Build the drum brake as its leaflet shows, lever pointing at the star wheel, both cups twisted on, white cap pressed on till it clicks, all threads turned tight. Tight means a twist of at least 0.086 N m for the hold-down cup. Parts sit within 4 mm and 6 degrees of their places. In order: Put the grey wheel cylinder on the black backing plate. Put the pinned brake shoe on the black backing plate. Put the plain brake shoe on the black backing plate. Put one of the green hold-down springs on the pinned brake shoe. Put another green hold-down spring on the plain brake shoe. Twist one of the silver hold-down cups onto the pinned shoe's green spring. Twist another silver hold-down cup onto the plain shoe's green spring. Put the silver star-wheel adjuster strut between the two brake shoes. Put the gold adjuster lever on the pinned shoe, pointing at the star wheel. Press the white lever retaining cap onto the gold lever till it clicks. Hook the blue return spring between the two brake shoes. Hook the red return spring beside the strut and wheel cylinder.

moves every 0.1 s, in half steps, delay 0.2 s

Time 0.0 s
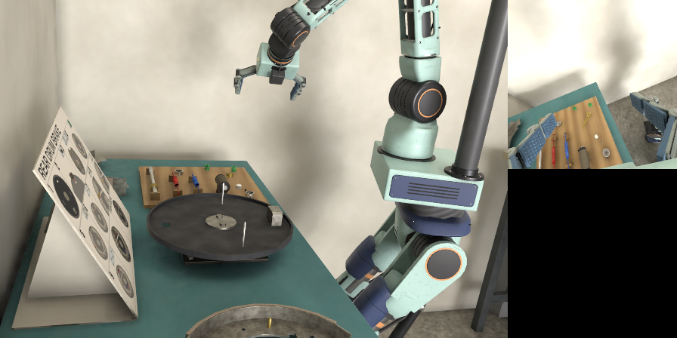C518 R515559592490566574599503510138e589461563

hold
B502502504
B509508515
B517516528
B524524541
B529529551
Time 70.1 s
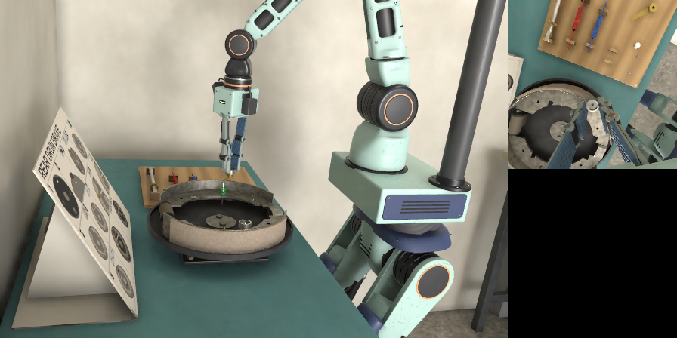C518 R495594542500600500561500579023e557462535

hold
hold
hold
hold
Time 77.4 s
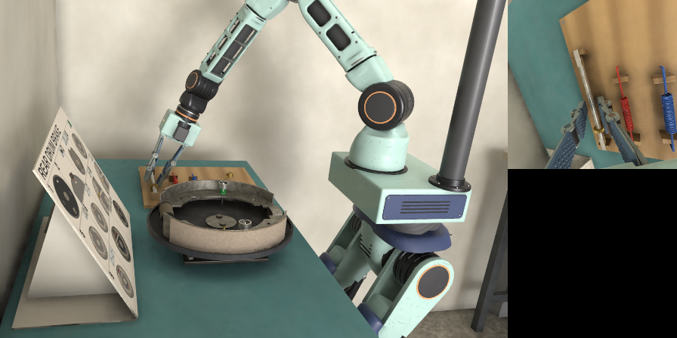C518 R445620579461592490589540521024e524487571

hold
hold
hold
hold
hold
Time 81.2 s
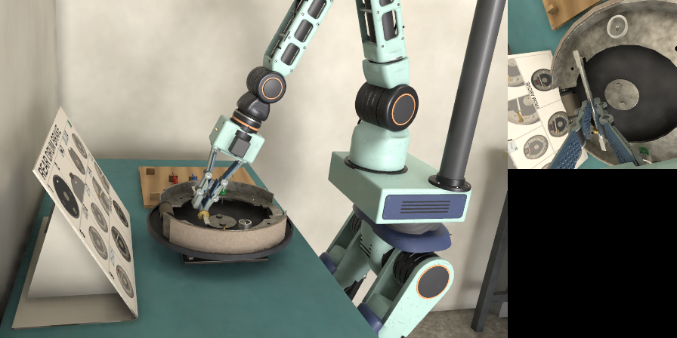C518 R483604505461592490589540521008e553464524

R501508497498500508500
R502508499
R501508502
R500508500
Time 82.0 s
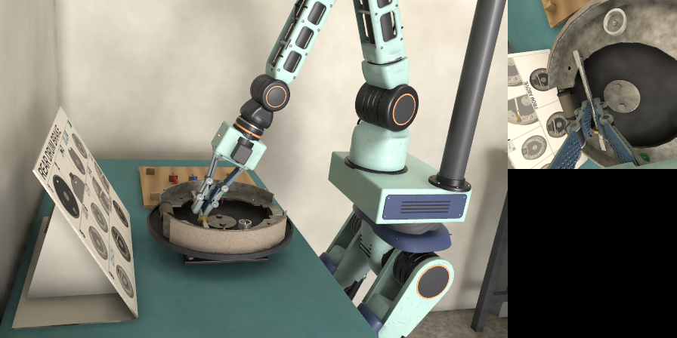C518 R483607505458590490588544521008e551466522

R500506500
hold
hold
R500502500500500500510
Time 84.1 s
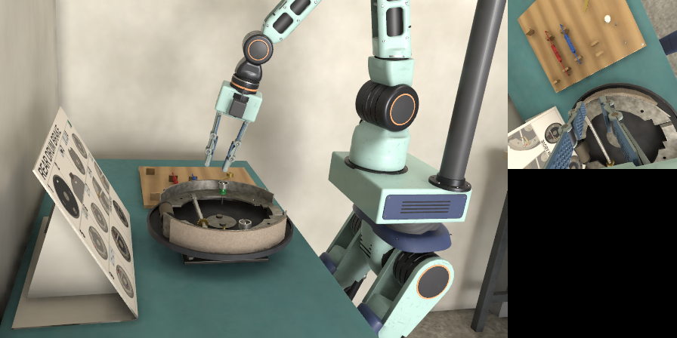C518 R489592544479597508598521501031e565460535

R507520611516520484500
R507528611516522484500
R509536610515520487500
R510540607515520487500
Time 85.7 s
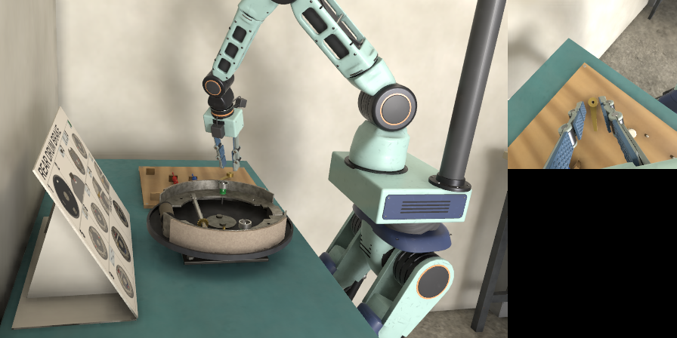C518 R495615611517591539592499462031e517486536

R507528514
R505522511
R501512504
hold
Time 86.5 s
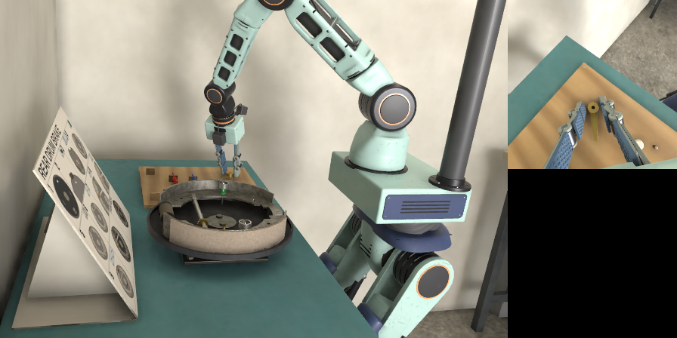C518 R496621614516591539593500462031e513490539

hold
hold
hold
hold
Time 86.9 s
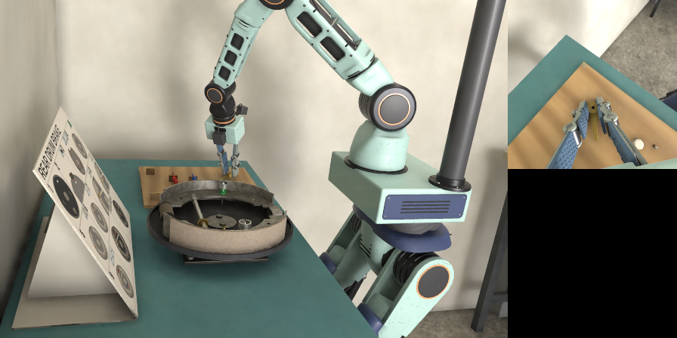C518 R496621614516591538593500462019e514489539

hold
R500480486502508499500
R501460466502516499500
R501454437500528500500
R501458415500540500500
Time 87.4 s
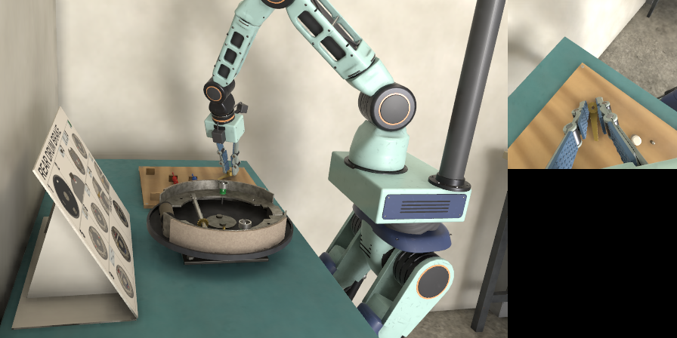C518 R496618612518591538591500458018e514489538

R499460406499544498500e518492437
R499460402499546498500e518494442
R500462403499544498500
R499462402499544498500
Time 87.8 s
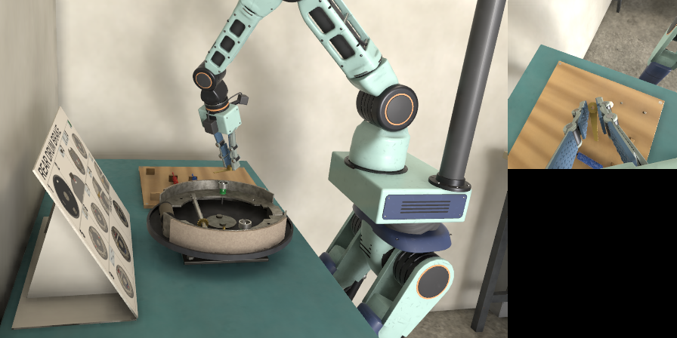C518 R496609593527591532575500434018e519485526

R500462401499546498500
R500464401499548498500
R500468401499548498500
R499472399499548498500e516498470
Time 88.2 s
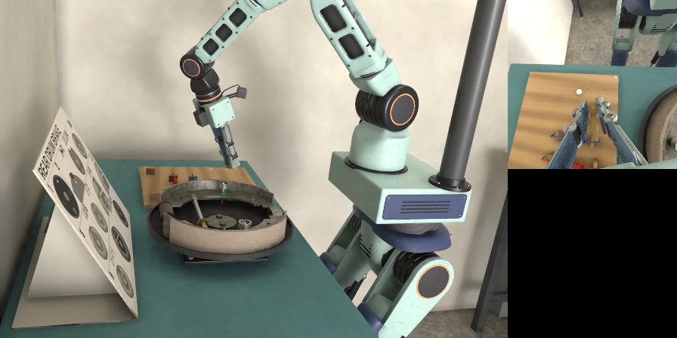C518 R496600572537591521549501413018e525482517

R500478396499548498500e515500468
R500482393499548498500e515500473
R499488395498548501500e516498477
R499490395498548501500e517498479
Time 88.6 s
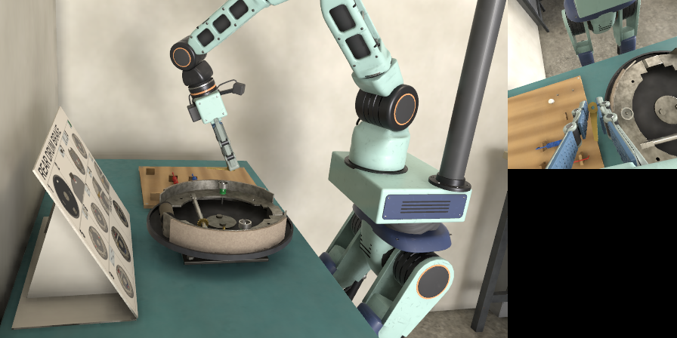C518 R496595549542590507515501401018e529481510

R499496395497550499500e517500479
R498500393497550499500
R499504395497550499500
R499508395498548501500
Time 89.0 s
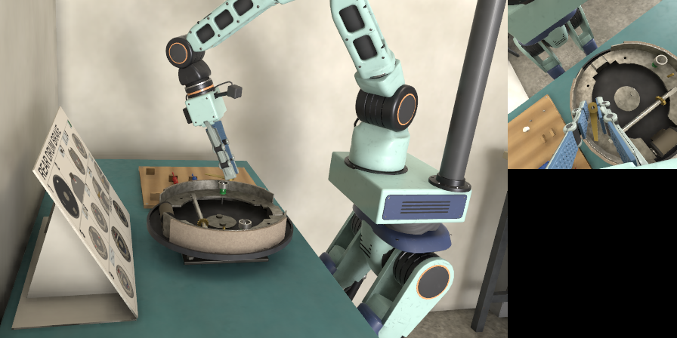C518 R496593529542591494483501401018e533481504

R499510395500548500500e523500473
R500512393500550500500e526500470
R500512396498548501500e528498474
R499510399498546501500e530496477
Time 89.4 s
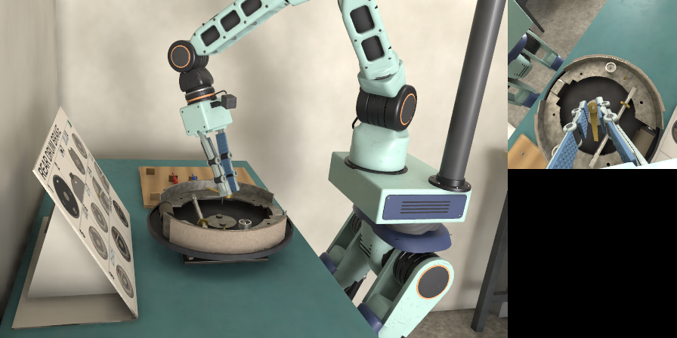C518 R495595503536591478445501416018e538481499

R499508416498538501500e527498482
R500506440498530501500e520498487
R499502469498516501500
R499500491
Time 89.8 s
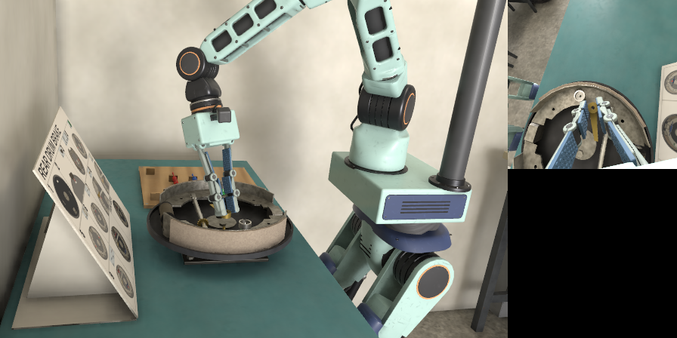C518 R495597483527591468422501437018e544480493

hold
hold
R502502499500502500500
R501506497
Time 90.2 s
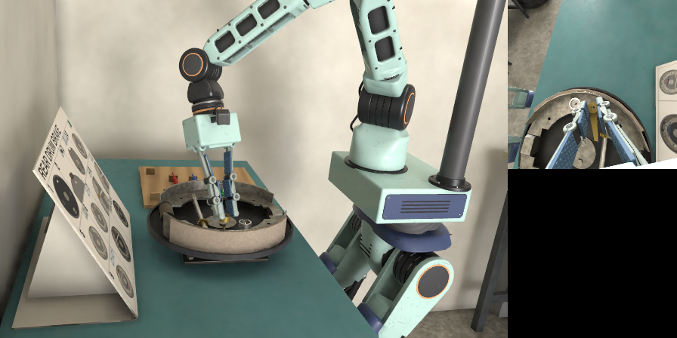C518 R495597481525591466419501441018e546480492

R499508498
R499510498498500501500
R500510500
R500512500
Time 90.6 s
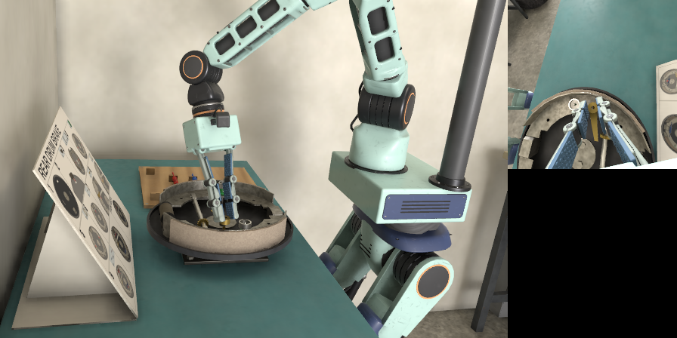C518 R495598481525591466419500442018e545480492

R500514500
R500514500
R500514500
R500514500
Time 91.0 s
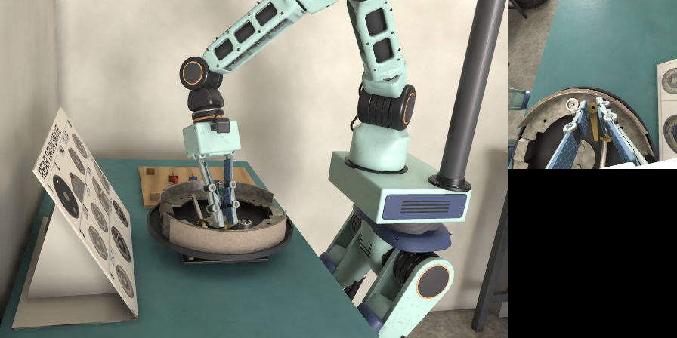C518 R495601481525590465419500442018e544481492

R500512500
R500510500
R500506500
hold
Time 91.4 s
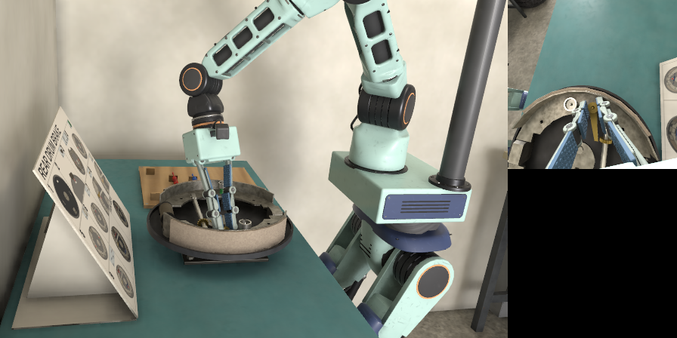C518 R495604481525590465419500442018e543483491

hold
R500500500500500500510
R500500500500500500505
hold
hold
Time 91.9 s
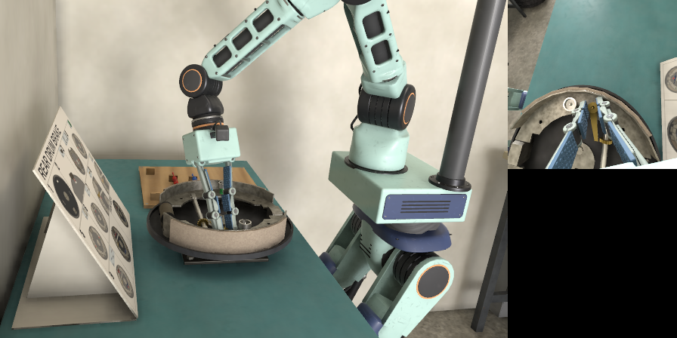C518 R495604481525590465419500442018e542483491

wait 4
R499502498
hold
R501500497
R501500497
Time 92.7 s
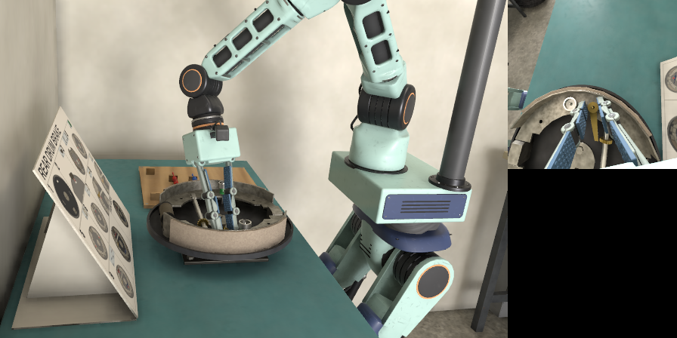C518 R495605481525590465419500442023e542483491

hold
R499496498
R497474502
R495452513500500500506
R499450544504502502500
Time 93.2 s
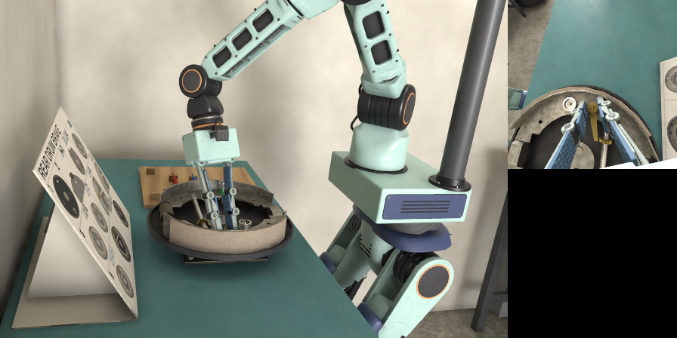C518 R495604481525591465419500442023e542483491

R504460577508502504500e522472529
R508472598509502503500e517476529
R508482605511504505500e512478533
R509488610512504507500e510480532
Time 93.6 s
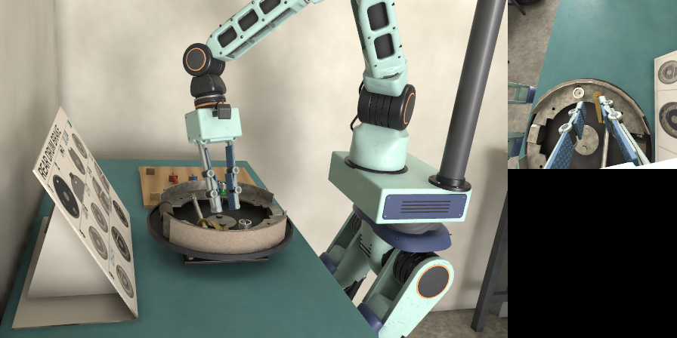C518 R495595490522592468418500443029e547477496

R510490611513502505500
R509496613513504505500
R506502612513504505500
R509510613513502505500e486498519
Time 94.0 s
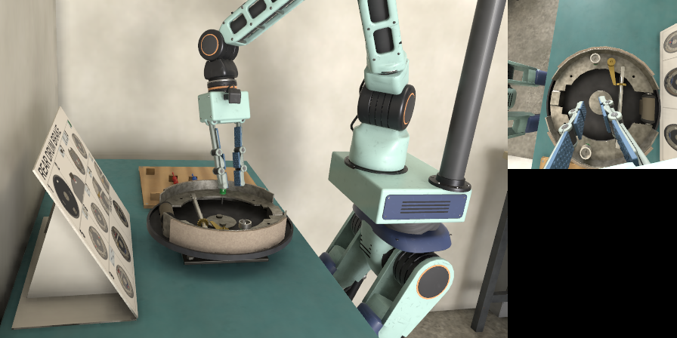C518 R497591513518595474417500445029e549472504

R509518613513502505500e478504515
R508526608512504507500e470508516
R508532608512504507500
R507538604512504507500
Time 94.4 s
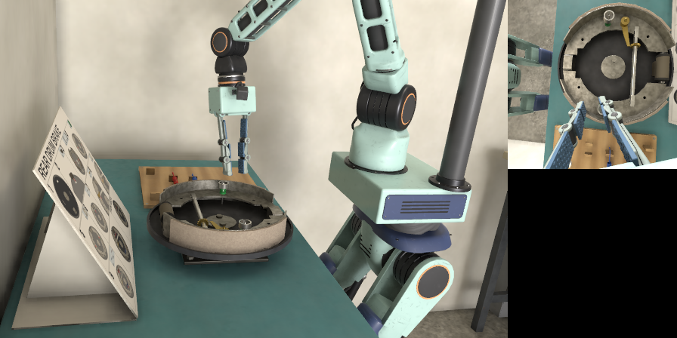C518 R499593537512598482415501447029e547471509

R506544602513504505500
R507548599513502505500
R507550599512502507500e444526538
R508550601510504508500e444528545
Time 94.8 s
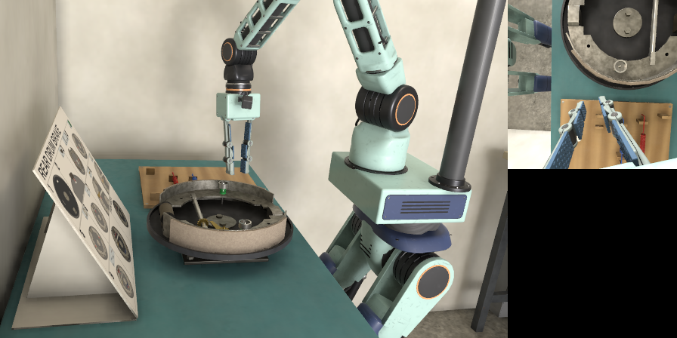C518 R501601560508599489413501450029e536474515

R506548595510504508500e450528551
R505540579509502506500
R503528558508502504500
R502514532
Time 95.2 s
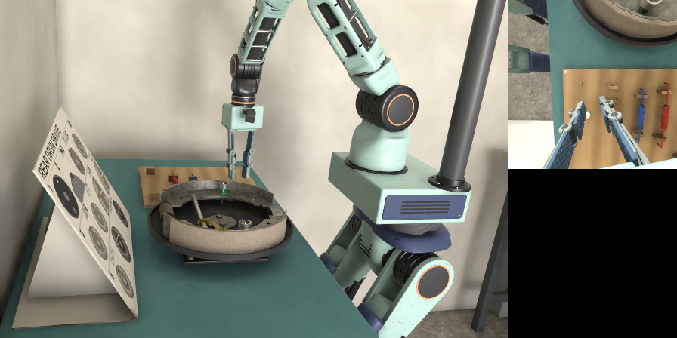C518 R503612582503600496412500452029e524481526

R500504510
hold
hold
R502514499
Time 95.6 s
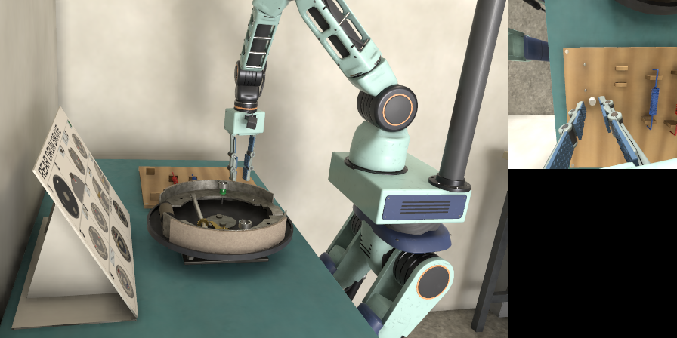C518 R503616590501600499412500453029e520483532

R502526499
R500528500
R500522500501500502500
R500514500
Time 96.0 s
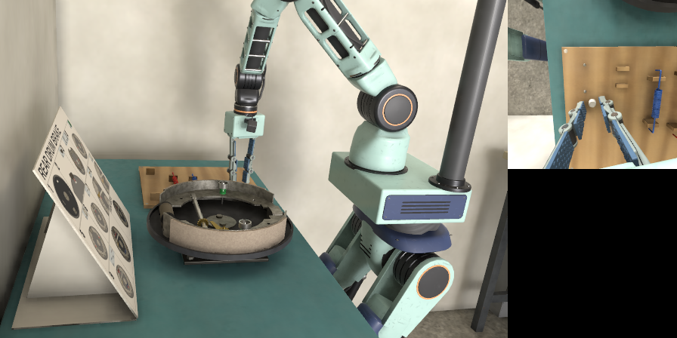C518 R503619590501600499412500453029e518485533

hold
hold
R500500500500500500471
hold
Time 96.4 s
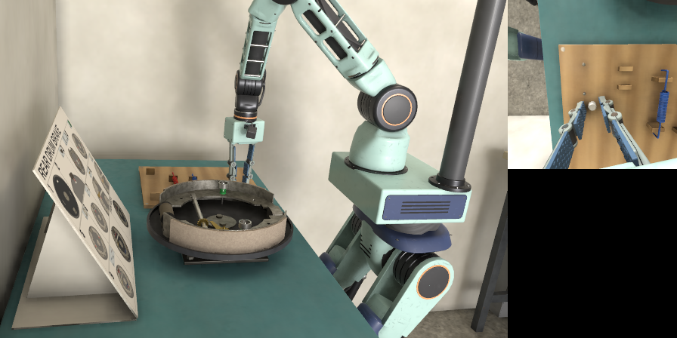C518 R503622590500600500412500453029e517486534

hold
hold
hold
hold
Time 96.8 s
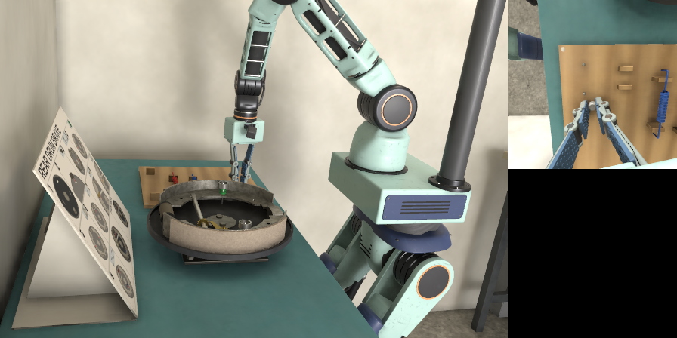C518 R503622590500600500412500453015e517486534

hold
hold
R497478485
R496456466
R496446437e548464436
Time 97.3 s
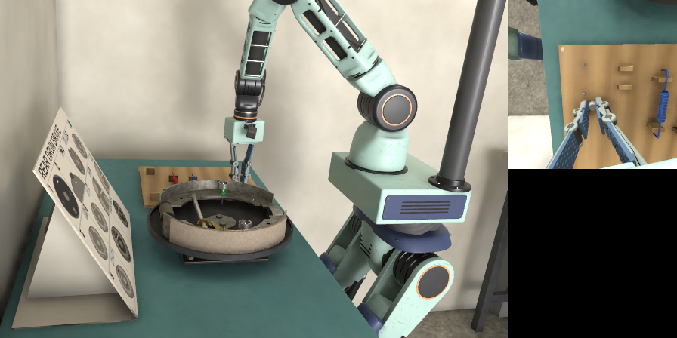C518 R503622590500600500412500453015e517486534

R495448414e559466424
R493448401
R493448401
R493448401
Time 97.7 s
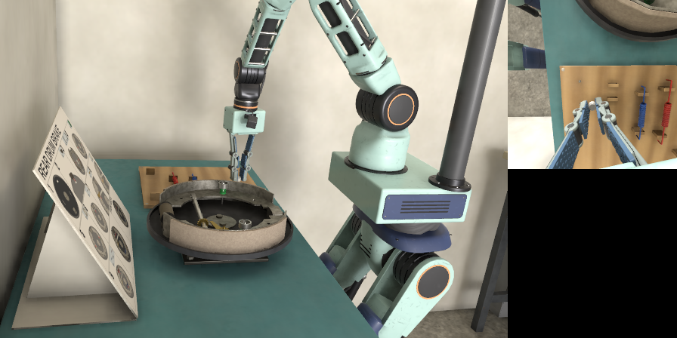C518 R502612577500600500412500453015e528478522

R493450401e578480445
R495456400e573486448
R494462398e571490455
R493466394499500498500e566496458
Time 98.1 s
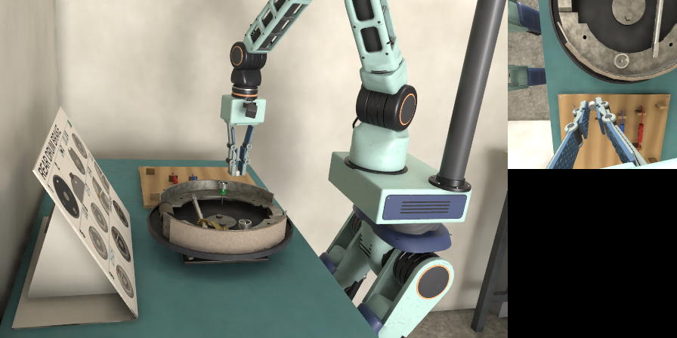C518 R500600556500600500412500453015e546472508

R494472391e559504458
R494482391e549508458
R493488389e542512459
R494496388e534516460
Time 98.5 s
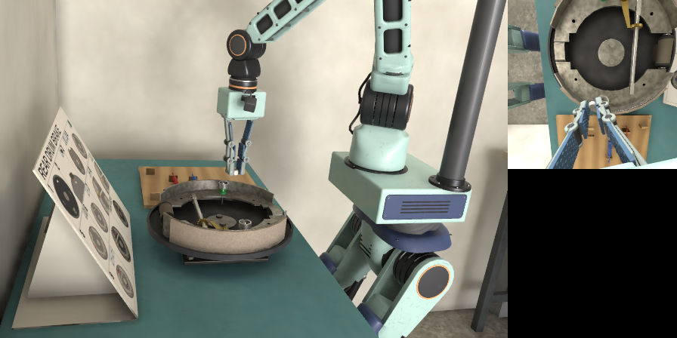C518 R499593534500600501412501453015e561471498

R495502390e526520460
R494508391e522524461
R494510391e517528462
R494512391e515530461
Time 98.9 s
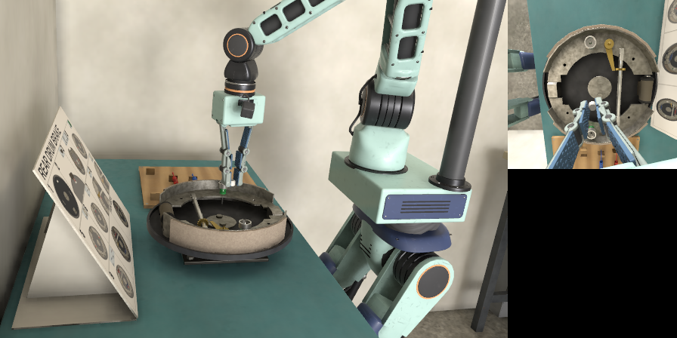C518 R497592510501600501412501453015e569475488

R494512395e510528462
R495520421e501526470
R497526453e497520481
R498518479e494510492
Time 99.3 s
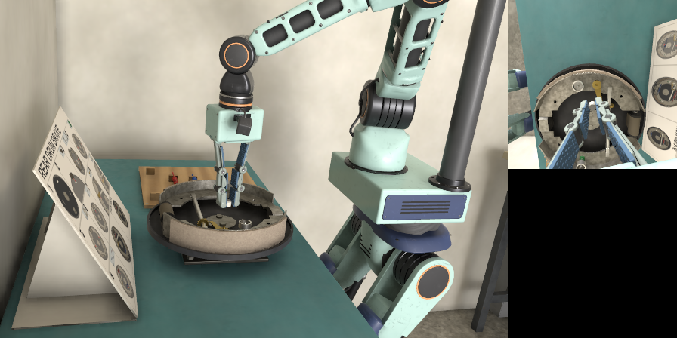C518 R496594486501600501412501453015e572482479

Re497500499
hold
hold
hold
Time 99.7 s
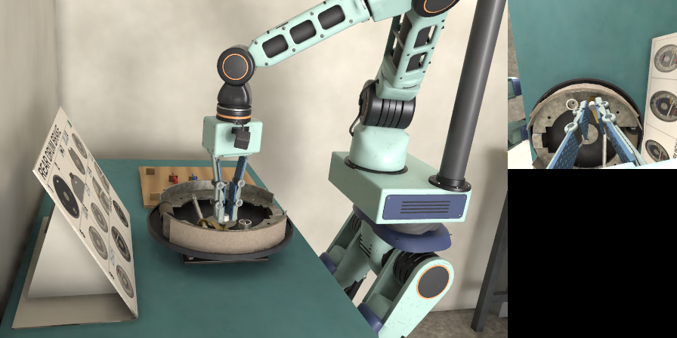C518 R495598480501600500412501453015e572485476

hold
R500504500
R500508500
R500510500
R498510501
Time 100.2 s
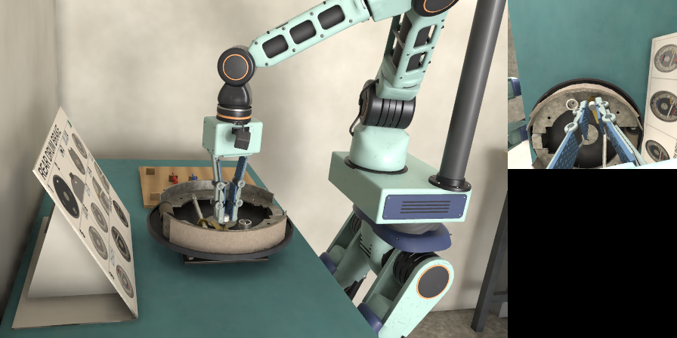C518 R496598480501600500412501453015e572485476

R498510501
R500512500
R500512500
R500510500
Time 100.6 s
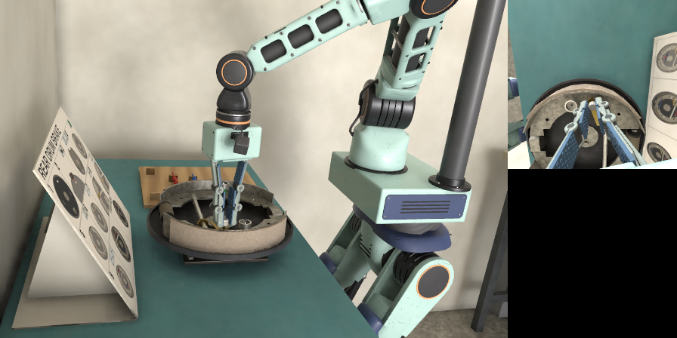C518 R495600480501600500412501453015e571485475

hold
hold
hold
R500504500498500501500
R500508500
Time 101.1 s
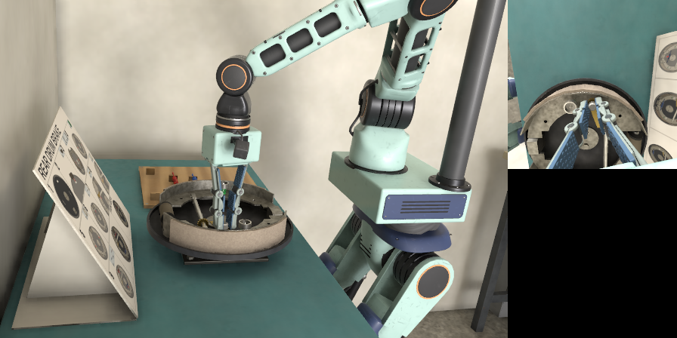C518 R495602480501600500412501453015e570486475

R499508498
R499508498
R499510498
R499512498
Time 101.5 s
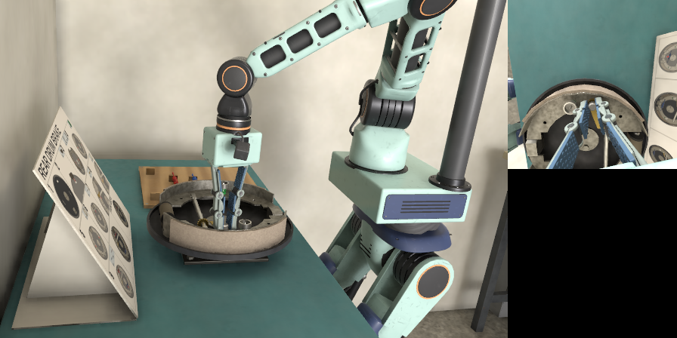C518 R495603480500600500412500453015e570486475

hold
hold
R499506498
R499502498
R499498498
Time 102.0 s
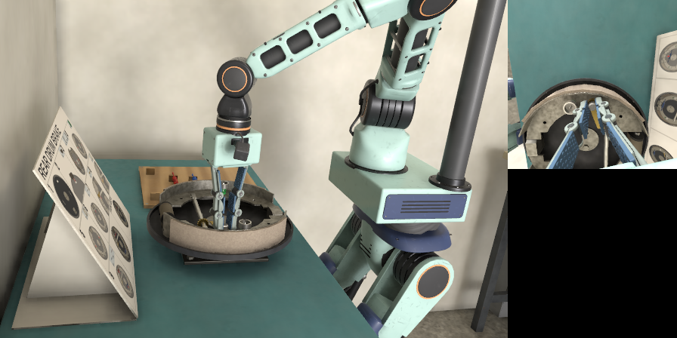C518 R495603480500600500412500453015e569486475

R499494498
hold
R499492498
hold
hold
